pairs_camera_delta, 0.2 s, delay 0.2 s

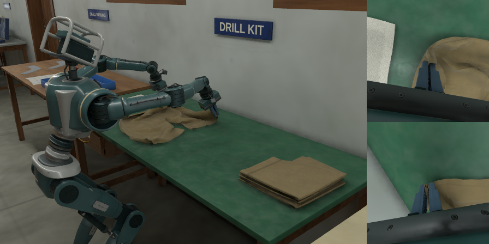R 174 -44 1977, 40 73 55, -77 60 -24, 7. L -122 -143 2233, 27 82 51, 63 25 -73, 2. Base. Camera 1519, -4 -94 -35

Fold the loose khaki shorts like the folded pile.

R: position x=+20 y=-3 z=+10 rotation rx=+2.1 ry=+0.1 rz=-4.4 grip=-2 | L: position x=+5 y=-10 z=+11 rotation rx=+1.3 ry=-1.3 rz=-1.9 grip=+1 | base forward=+0 left=+0 turn_left=+0.0
